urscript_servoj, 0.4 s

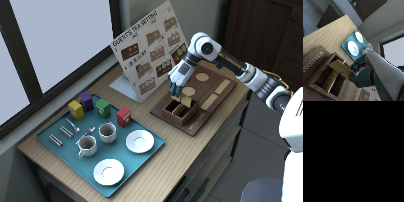R joints 40 62 97 95 -93 -61, 515 -426 121, 21 -4 -98, 30 96 3, 0, tips 15 40 124, 24 54 125, 6 54 125, -10 43 56, -22 42 51. Torso joints 178. Base. Camera 293 491 1061, 24 -65 -72, -94 -33 -1
servoj([0.7058, 1.0786, 1.6939, 1.6557, -1.6165, -1.0572])
rq_move(255)
set_thumb([0.015, 0.040, 0.124])
set_index([0.024, 0.054, 0.125])
set_middle([0.006, 0.054, 0.125])
set_ring([-0.010, 0.043, 0.056])
set_little([-0.022, 0.042, 0.051])
set_torso([0.178])
set_base([0.000, 0.000, 0.0000])

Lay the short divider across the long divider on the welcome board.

servoj([0.6769, 1.0772, 1.6950, 1.6496, -1.5932, -1.0720])
set_thumb([0.015, 0.051, 0.120])
set_index([0.022, 0.049, 0.123])
set_middle([0.006, 0.048, 0.122])
set_ring([-0.011, 0.043, 0.056])
set_little([-0.021, 0.041, 0.051])
set_base([0.000, 0.000, -0.0005])
